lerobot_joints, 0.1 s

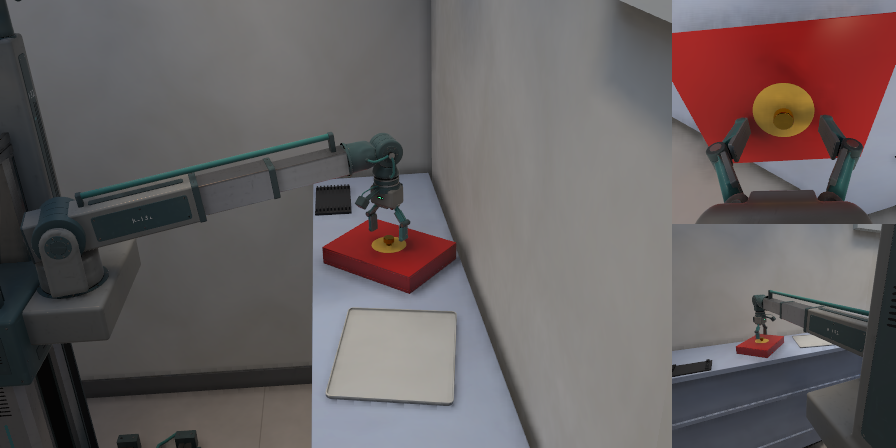R joints -14 95 159 159 0 -95 -32, 801 185 82, 0 0 -100, -72 69 0, 85. Torso joints 600. Base. Camera 667 -1500 938, 0 90 -44, 100 -3 -6
{"j1.pos": -13.8, "j2.pos": 95.2, "j3.pos": 158.8, "j4.pos": 158.8, "j5.pos": -0.1, "j6.pos": -95.4, "j7.pos": -32.4, "grip.pos": 89, "t1.pos": 600.0, "forward.pos": 0.0, "left.pos": 0.0, "turn_left.pos": 0.0}

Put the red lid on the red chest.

{"j1.pos": -13.8, "j2.pos": 98.5, "j3.pos": 151.4, "j4.pos": 151.4, "j5.pos": -0.1, "j6.pos": -98.8, "j7.pos": -32.4, "grip.pos": 99, "t1.pos": 600.0, "forward.pos": 0.0, "left.pos": -0.2, "turn_left.pos": 0.0}
